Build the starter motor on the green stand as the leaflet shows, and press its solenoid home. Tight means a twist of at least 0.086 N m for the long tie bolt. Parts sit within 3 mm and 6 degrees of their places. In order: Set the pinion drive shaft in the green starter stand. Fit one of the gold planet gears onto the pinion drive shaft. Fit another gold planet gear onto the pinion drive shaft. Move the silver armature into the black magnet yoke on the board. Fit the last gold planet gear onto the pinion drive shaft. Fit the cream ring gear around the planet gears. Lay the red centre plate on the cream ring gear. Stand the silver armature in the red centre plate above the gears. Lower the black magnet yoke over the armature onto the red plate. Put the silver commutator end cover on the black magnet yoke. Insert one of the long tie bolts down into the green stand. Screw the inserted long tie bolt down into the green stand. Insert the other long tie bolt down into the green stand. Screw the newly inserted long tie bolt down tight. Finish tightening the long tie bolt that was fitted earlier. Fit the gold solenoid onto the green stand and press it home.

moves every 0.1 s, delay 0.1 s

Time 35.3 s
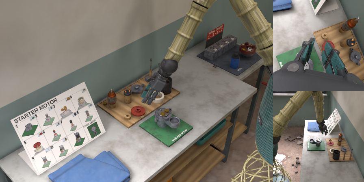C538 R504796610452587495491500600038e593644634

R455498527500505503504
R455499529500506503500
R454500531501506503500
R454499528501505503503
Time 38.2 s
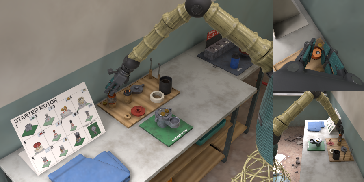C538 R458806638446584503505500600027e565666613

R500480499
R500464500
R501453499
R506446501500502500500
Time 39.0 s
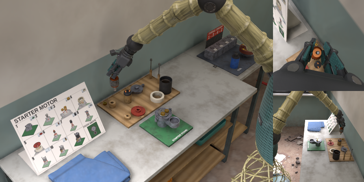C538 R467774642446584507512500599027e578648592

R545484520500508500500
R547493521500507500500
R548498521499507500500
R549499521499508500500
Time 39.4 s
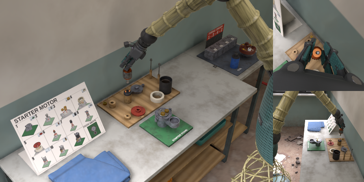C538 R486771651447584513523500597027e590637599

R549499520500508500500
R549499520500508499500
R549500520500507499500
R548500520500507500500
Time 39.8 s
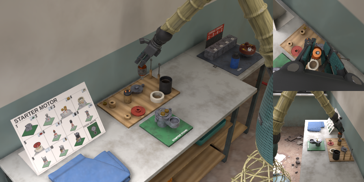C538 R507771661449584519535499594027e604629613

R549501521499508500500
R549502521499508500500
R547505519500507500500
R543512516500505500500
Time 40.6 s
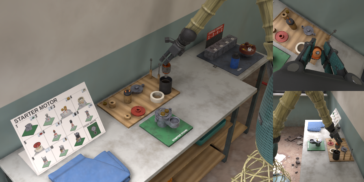C538 R538781676453584526548500588027e635634657

hold
hold
hold
R500498498
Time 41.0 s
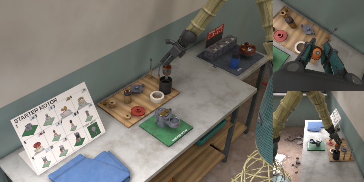C538 R539782676452584526548500588027e636634659

hold
R501500499
R500505499
R500512499
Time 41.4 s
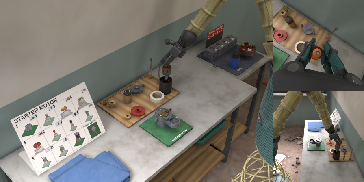C538 R539783675452584526548500588027e635636661

R500520500
R501524500
R501523499e497525529
R501518498e496521521
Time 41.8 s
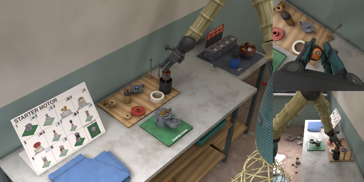C538 R538794676452584526548500588027e634647674

R501512498e497515513
R502507498e498508506
Re498503502
hold
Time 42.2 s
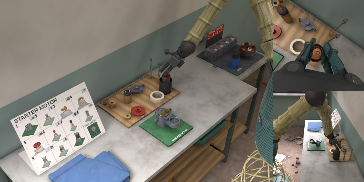C538 R538799676452584526548500588027e633651679

hold
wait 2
R501497498
hold
hold
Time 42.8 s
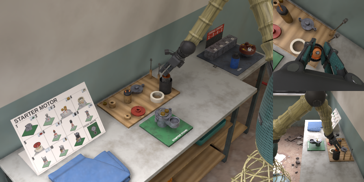C538 R538798676452584526548500588027e633651678

hold
hold
R500498500
R500500500501500501500e499503502
R500502500e499505504
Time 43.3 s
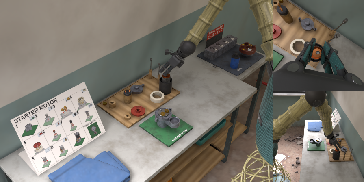C538 R538799676452583526548500588027e633652679

R501503499500500500500
R501502499
R501502498
R501502499
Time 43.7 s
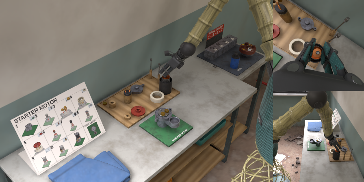C538 R538801676452583526548500588027e632654681

R501503499
R501503499
R501502499
R501501498
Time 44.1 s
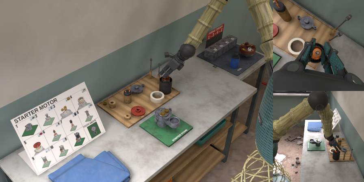C538 R538804676452583526548500588027e632657683

R501502498
R500503499
R500503499
R501502499
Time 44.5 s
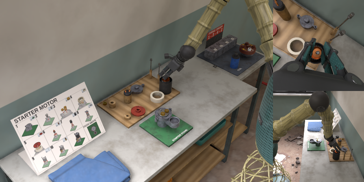C538 R538806676452583526548500588027e631659685

R501497499
R501497499
hold
hold
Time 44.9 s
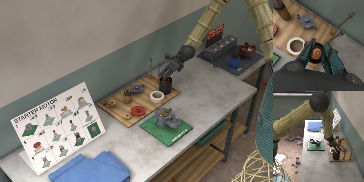C538 R538806676452584526548500588027e632659685

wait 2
R501499499
R501500499
hold
R500502499500500500510
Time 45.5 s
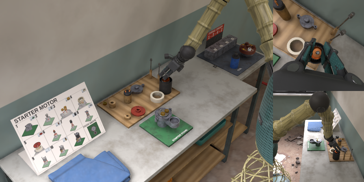C538 R538806676451583527548500588027e632659685

R500502499500500500509
hold
hold
hold
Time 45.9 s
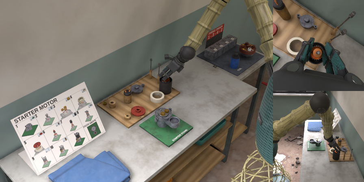C538 R538806676451583527548500588036e632660686

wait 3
R500500500
hold
hold
R500491500
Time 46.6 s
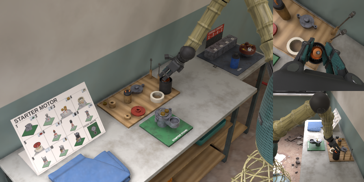C538 R538806676451583527548500588036e632660686

R500480500
R500466499
R499456498
R495451497500499500500e500450444
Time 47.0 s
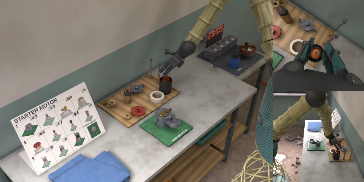C538 R538793676451583526548500588036e635647675

R488451495500498500497e492450433
R477460492500497499500e479461432
R466470488500496499500e465473433
R456484486500496500500e456488443
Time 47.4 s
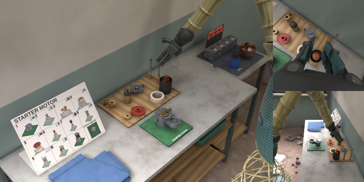C538 R529775672451584524544500590033e627630646

R451497484500496500500e453501457
R451505483500495500500e453509468
R451507484501495501497e455513472
R451508484501496501500
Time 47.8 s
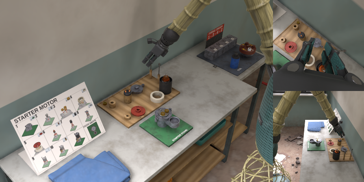C538 R507776665449584521537500593031e605632626

R451508483500496501500
R450508483500495501500
R451508484500495501500
R451509484500495501500e461526465
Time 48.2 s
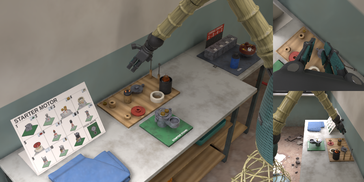C538 R486780657447583517531500595030e586642609

R451508484501495501497e463528466
R450508483501496501500e467529472
R451508484500496501500e470531477
R453508486500497501500e473532479
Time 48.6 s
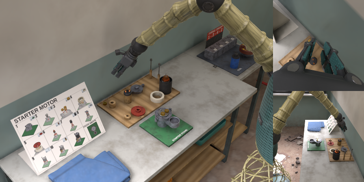C538 R464784648446583513524500597027e570655593

R456507487500498501500
R465505490
R476503493
R487501498501500501500
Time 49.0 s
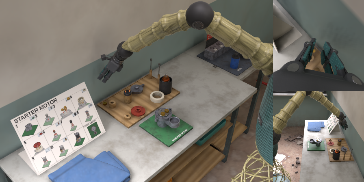C538 R448787643446583512522500598027e561667584

hold
hold
hold
hold
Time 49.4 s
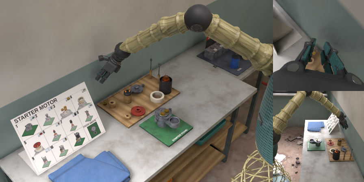C538 R447787643445583512522500598027e561668584

hold
hold
R500499501
hold
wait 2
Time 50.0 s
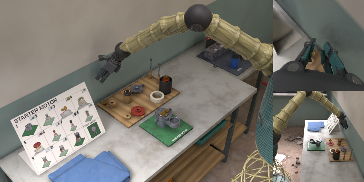C538 R447787643445583512522500598027e561668585

R501509500
R501520499
R500530500
R500536501
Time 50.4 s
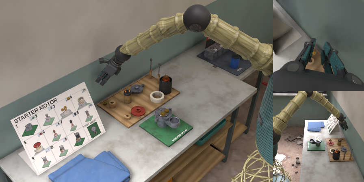C538 R447795643445583512522500598027e559671588

R500539499
R501539500
R501539500
R500539500
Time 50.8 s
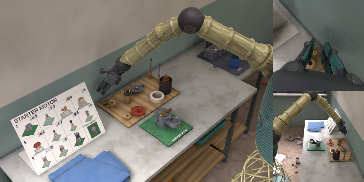C538 R447813643445583513522500598027e555679599

R500538500
R500535500
R500526500
R501517499
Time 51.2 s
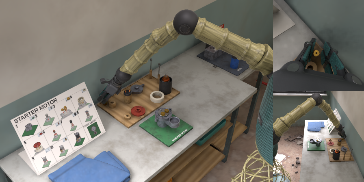C538 R447828643445583513522500598027e552688611

R500508499
hold
hold
R500500500500500500487
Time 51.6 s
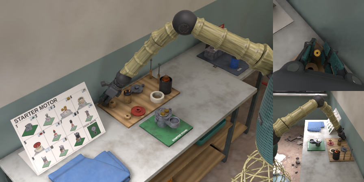C538 R447830643445583513522500598027e552689615

R501499500
hold
hold
hold
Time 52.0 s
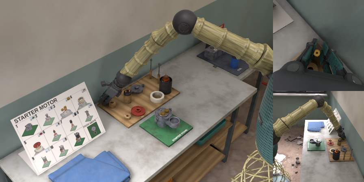C538 R447830643445583512522500598020e552689615

R500500499500500500493
R500500499500500500504
hold
R500499500
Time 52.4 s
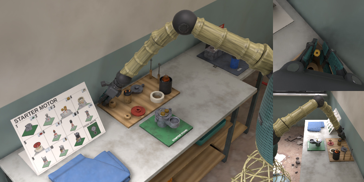C538 R447830643445583512522500598019e552689615

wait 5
R500500499
hold
hold
hold
R501491499
R502481499
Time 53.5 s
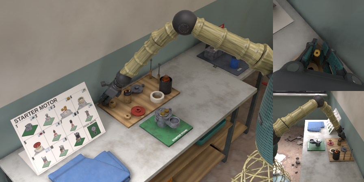C538 R447830643445583512522500598019e553688614

R506468497
R512461493500502500500
R523462489500504499500
R533469484500504499500
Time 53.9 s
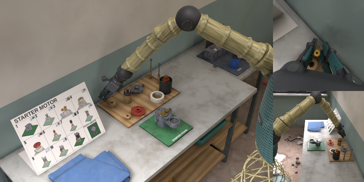C538 R451816641445583513524500597019e558675605

R540479481500505500500
R545487480499505499500
R546490479499505499500
R545490475500505499500
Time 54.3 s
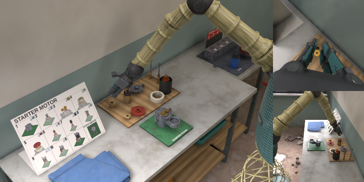C538 R469807633446583517531500595019e572660623

R545489474500505500500e524480517
R546490476500505500500e521480510
R545491478500505499500e520481506
R545490478500505499500e519482502
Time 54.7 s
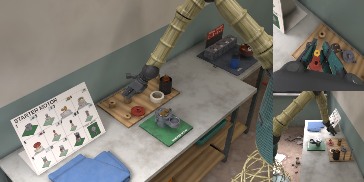C538 R488802623447582522538500593019e582652629

R545490476500505499500e519482498
R545490477500505499500e517483495
R545492477500505499500e515484494
R545494477500505500500e513487495
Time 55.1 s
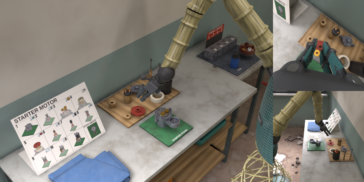C538 R508797614449582525545500590019e590644629

R543502478500504500500e506494497
R537510481500503499500e498502500
R524516487e490509502
R511517494e487512504
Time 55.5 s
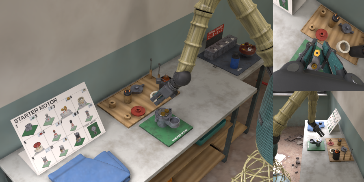C538 R525799605451583528549500587019e590644629

R503511498e492508503
Re497503501
hold
hold
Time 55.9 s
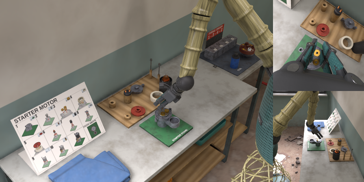C538 R527803604451583528549500587019e587646630

hold
R500501500
R500502499
R500503499
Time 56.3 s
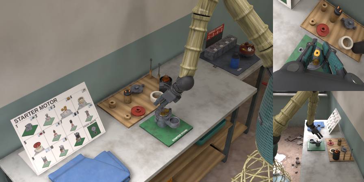C538 R527803604451583528549500587019e587647630

R500504499
R500504500
R500504500
R500504500
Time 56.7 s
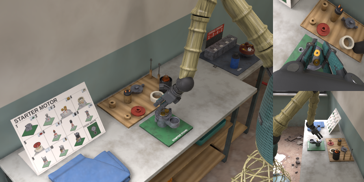C538 R527805604451583528549500587019e585649630

R500504500
R500504499
R501504499
R501504500
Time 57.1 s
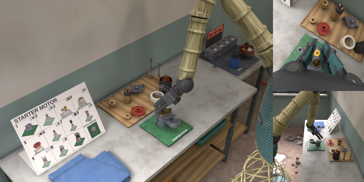C538 R527807604451583528549500587019e584650631

R500503500
R500502500
hold
hold
R500501499500500500510
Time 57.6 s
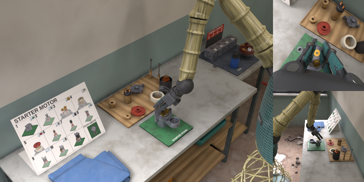C538 R527808604451583528549500587019e583651631

R500501499500500500506
R500500500
hold
hold
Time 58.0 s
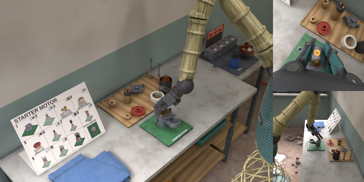C538 R527808604451583528549500587026e583651632

hold
R500492500
R500483501500499500507e514484494
R500478510500497499500
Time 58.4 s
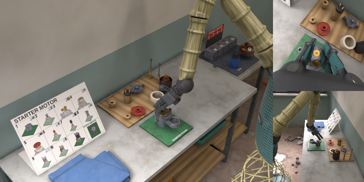C538 R527805605451583527549500587029e586648631

R499480520499495496519
R498494528498491493500
R498508530498488491518
R497515530499486490500
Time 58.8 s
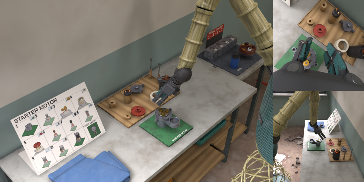C538 R526802616456588520537498593060e594643635

R498516529499486490518e494499486
R499515529498486490500e487499473
R498514530498486490519e480501461
R498515530498486490500e473506455
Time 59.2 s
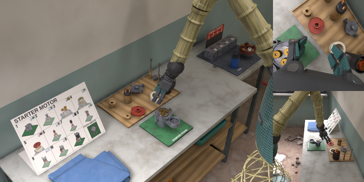C538 R525809629467594509515496599089e589643625

R498515529499486491513e469513456
R499515529499486490500e469519465
R498515530498487490500
R499516532499488491500
